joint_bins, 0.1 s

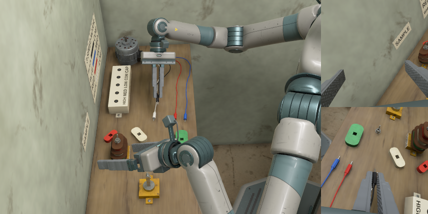R joints 53 11 -41 80 -101 98 -75, 620 46 97, -23 59 -78, 83 54 16, 11. L joints -12 59 45 142 -120 80 0, 496 498 315, 87 1 -49, -22 -89 -40, 128. Torso joints 682. Base. Camera 31 1073 1257, 34 -60 -72, -89 -45 -5

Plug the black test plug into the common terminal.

134 128 123 126 123 129 121 0 128 128 128 128 128 128 128 255 128 128 128 128
